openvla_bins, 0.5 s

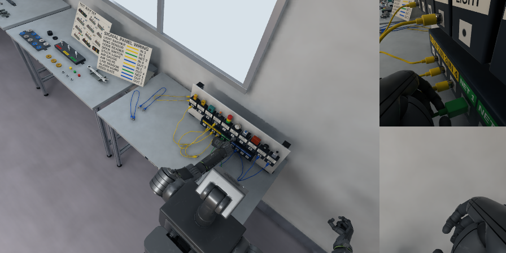R 630 393 1068, -24 -62 75, 97 -10 23, 14, tips 14 21 90, 15 58 92, 5 36 63, -8 34 55, -18 33 50. L 202 102 1643, 31 18 93, 76 55 -36, 2, tips 14 -29 89, 15 -49 90, 6 -37 58, -9 -35 51, -18 -33 47. Base. Camera 1390, 13 -60 -79

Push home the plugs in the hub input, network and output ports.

128 128 128 128 128 128 44 128 128 128 128 128 128 128 128 128 128 128 128 128 128 128 125 126 120 128 128 128 37 128 130 128 128 128 128 127 128 129 128 128 128 128 128 128 128 128 128
